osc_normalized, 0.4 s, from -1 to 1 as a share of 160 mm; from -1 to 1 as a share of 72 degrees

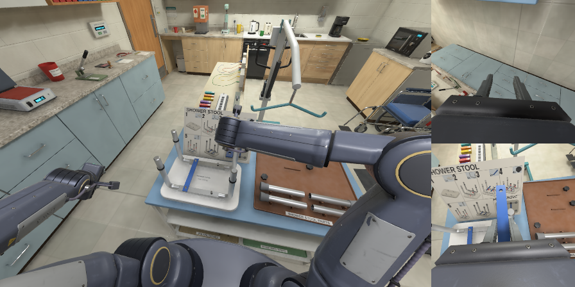R 496 23 306, 67 -3 -74, -4 -100 1, 24. L 271 518 220, 45 45 -77, -88 7 -47, 45. Base. Camera 51 15 728, 69 12 -71, 18 -98 0

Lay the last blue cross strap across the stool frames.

[-0.298, 0.369, -0.322, -0.001, -0.007, 0.006, 0.99, -0.001, 0.003, -0.001, 0.000, 0.000, 0.000, 0.17, 0.000, 0.000, 0.000]
